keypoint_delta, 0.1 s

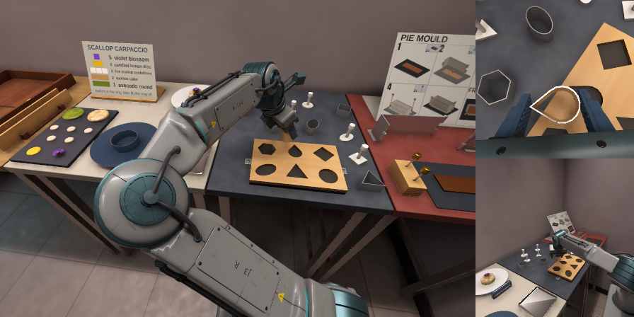R 150 404 509, 45 85 28, 52 1 -86, 57. Base. Camera 485, 0 72 69, 100 0 0

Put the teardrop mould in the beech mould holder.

R505501500525500477494500484 B500500500
